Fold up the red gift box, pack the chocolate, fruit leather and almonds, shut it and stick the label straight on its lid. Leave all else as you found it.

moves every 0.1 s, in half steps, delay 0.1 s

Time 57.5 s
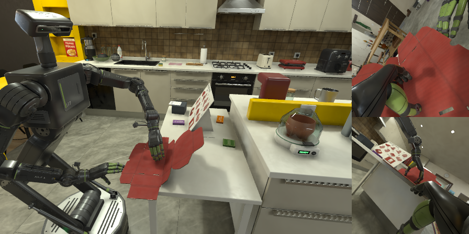C525 R424676440566570526565429527096t515488623i521606624m504606626r487607622l473605602e316624397 L478658462528596498500502600065t515494624i520415625m504413625r488412622l472411609e437585549

R522476514501506503500 L500532504i502495501
R523450508 Lt501497501
R530436502498500504500
R542434499498498505500r500503499 Li504494500
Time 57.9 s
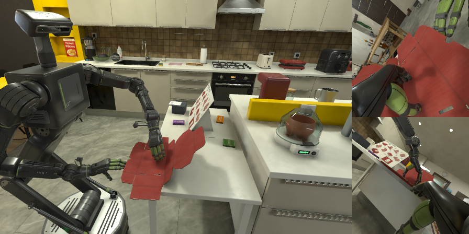C525 R426669442566571524567429524096t515488623i521606624m504606626r487603623l472601604e315624400 L478658462529596498500502600065t515493624i519415625m504413625r488412622l472411609e437585548

R554438495495500511500r500506498l499504498
R563448495494502519500l500504498
R565462496492506529500m499501500r499506498 Li505495500
R564474498490510533500
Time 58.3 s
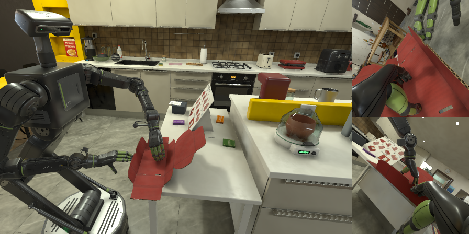C525 R436658442560577521573437525096t515488623i521606624m504606626r489604622l472605602e321627395 L479658462529596499499501600065t515493624i520414625m504413625r488412622l472411609e437585548

R557486499491514531500r498507498l501500500e574538521
R548494501492514527500l500499500e568530519 Le500506496
R533496499495510517500r497507498e550520511 Li505495500
R519498497499504508500r498506498 Lt500498500i505495501
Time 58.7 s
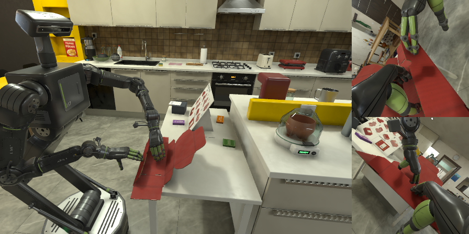C525 R446655442544589510587455521096t515488623i521606624m504605626r488608621l472604602e338635398 L479658462529596499499501600065t516493625i521414625m504413625r488412622l472411609e438584548

R493498497500500500500m500501499l500501500e496498483
R467490496502494495500m500502499r499502500e469484460 Lt499498500
R448490499503494493500e445474465
R443500501502496495500r500499501
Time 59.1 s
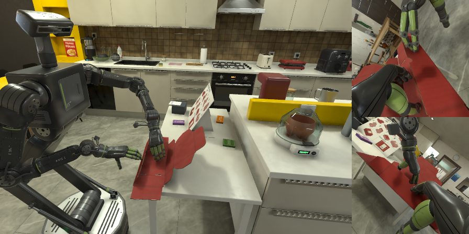C525 R442654442546588512585453523096t515488623i521606624m504606625r486612620l472605602e335634394 L479657462529596498499502600064t516493624i521413626m504413625r488412622l472411609e437584549

R441512505502498496500r500497501
R441520505r501497501 Lt498498500
R456514496506502507500t500511501i500488501m500487500r501485501l500491505
R484500482514506517500
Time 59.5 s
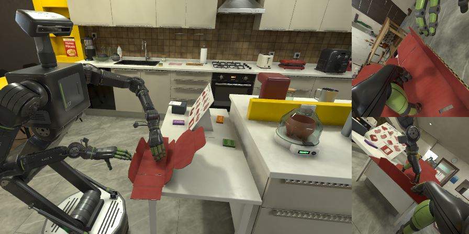C525 R429656443548587514584450523096t515488623i521605625m504606625r487608621l472604602e321627394 L479657462529596498499502600064t516493624i521413626m504413625r488412622l472411609e437584549

R501486472520508524500t500514501i500488500m500487501r500489500l500491504
R507480468523510527500t500512500i500489500m500487501r500489500l500490503 Lt498499500i505496499
R508478466525510528500t500512500i500488500m500488500r500489500l500491502
R510478467525510528500t500506500i500495500m500494500r500492500l500493501
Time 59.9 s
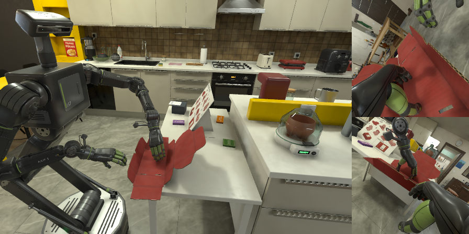C525 R428654437533591525592463511065t515506625i521586626m504587626r487590622l472590608e322626388 L479658462529596498499502600065t515493624i521413625m504413625r488412622l472411609e437584549

R509478469525510528500t500509500i500496500r500492500l500494501 Lt498499501
R508478466525508528500t500503500i500497500m500497500r500496500l500496500 Lt498498501
R507484459526508525500t500499500i500499500m500499500r500497500
R506492446531506520500t501512498i499493499m500495499l500499500
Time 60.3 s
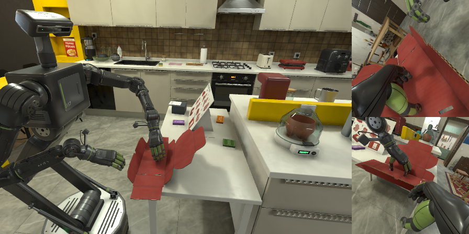C525 R428649431516590540598482500052t515514624i521580626m504582626r487581622l473582609e330627379 L479658461528596499499502600066t515493625i522413625m504413625r488412622l472411609e437584548

R504498436535504515500t500500499i500499500m500499500 Li503496501
R503498434536504513500t500509499i500495499m500496499
R504496441534506513500t499495501i500502500m500500501 Li503497501
R506498452527504512500m500501500 Lt501498500i500501500m500501500
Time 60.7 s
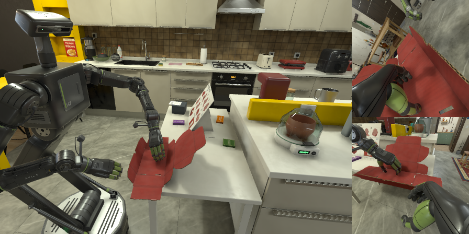C525 R428647418507577563600496493043t515519624i521576625m504578625r487580622l473582609e331615357 L479658461529596498499502600065t513493625i522414625m504413625r488412622l472411609e437584549

R503500469518502508500m500501500 Lt502494500i500504500m500502500
R504498486 Lt502490500i500506500m500503500
Lt503490500i500505501
R504500502 Lt503491500i501504501
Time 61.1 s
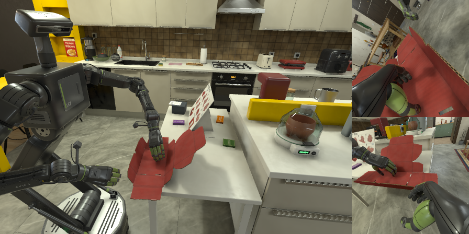C525 R428647413505572569600500492049t515515625i521579625m504579625r487580622l473582609e332610352 L478658461528596498500502600064t512494624i520414625m504415625r488412622l472411609e437584548

Lt503494500i501503501
R504504502504500500500 Lt503496500i501501500m500499500
R505510504513498499500 L497536507t503498500
R513514506520496498500
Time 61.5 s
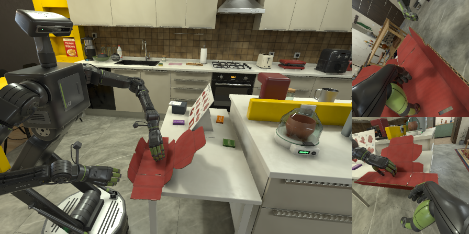C525 R428647414505570571600500492049t515515625i521579625m504579625r487580622l473582609e332609352 L478658461529596498500502600062t512492624i520414625m504415625r488412622l472411609e437584549

R524516506525496498500 Lt503498500m500499500
R543512501522496499500 Li502499501
R564506498515498500500 Lt503498501
R575502498511500500500
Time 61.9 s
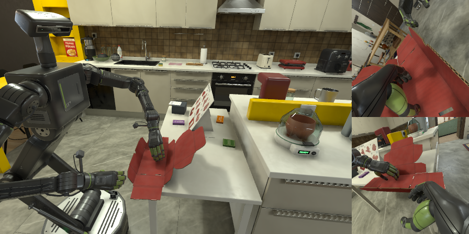C525 R434650415503557582600500496049t515515625i521579625m504579625r487580622l473582609e339608347 L478658461529596497501503600064t512493624i519415625m504414625r488412622l472411609e437584548

R575502504509502500500
R570500511i500501500 Lm500499500
R566500518502500501500 Lt503499500
R551500533i500502500
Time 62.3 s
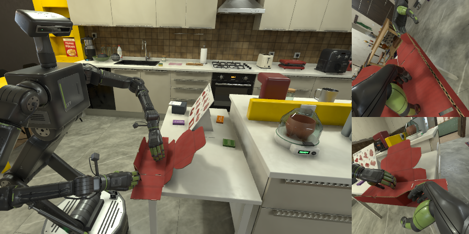C525 R449650416504553585600500495049t515514625i521577625m504579625r487580622l473582609e351616351 L478658461529596498500502600064t512493624i520415625m504414625r488412622l472411609e437584548

R525500552i501503501
R506502561t500505500i500496501m500495500r500495500l500495500
R502500560
R503500549t500505500i500494500m500495500r500495500l500496500
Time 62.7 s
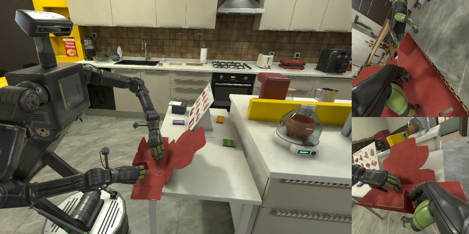C525 R454650429504553585600500495042t515518625i521574626m504575625r487577622l473578609e359623358 L478658461529596497500503600064t512494624i520415625m504414625r488412622l472411609e437584548

R503502532t500505500i500498500m500495500r500494500l500495500
R502502516m500495500r500494500
Rt501500500m500495500r500494500l500495500
R504500502t501505499i500496499m500499500r500494500l500494500
